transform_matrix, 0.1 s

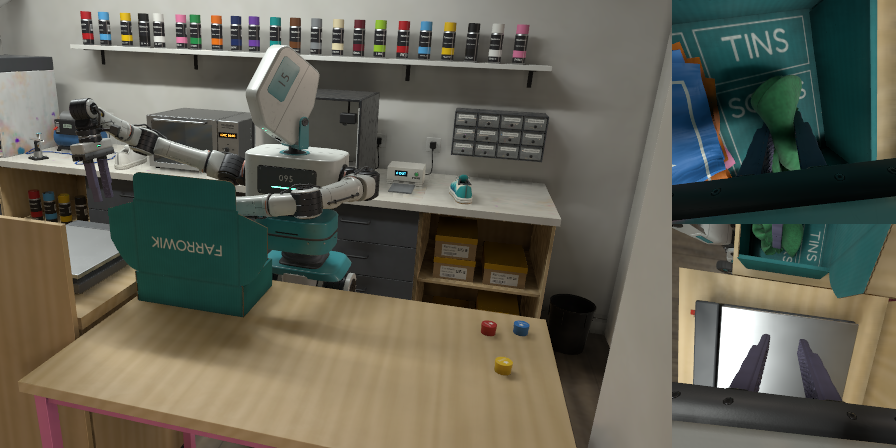R 416 -488 282, 0 14 -99, 100 2 0, 40. L 364 -248 29, 0 -35 -94, -2 -94 35, 25. Base. Camera 1747 619 747, -91 -25 -32, -28 96 4
right matrix: -0.024 1.000 -0.004 0.416 0.989 0.024 0.143 -0.488 0.143 0.000 -0.990 0.282; gripper: 0.040
left matrix: 1.000 -0.023 -0.003 0.364 -0.023 -0.938 -0.347 -0.248 0.005 0.346 -0.938 0.029; gripper: 0.025
base: 0.000 0.000 0.000

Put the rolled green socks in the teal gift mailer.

left matrix: 1.000 -0.022 -0.003 0.363 -0.022 -0.938 -0.347 -0.247 0.005 0.347 -0.938 0.032; gripper: 0.056
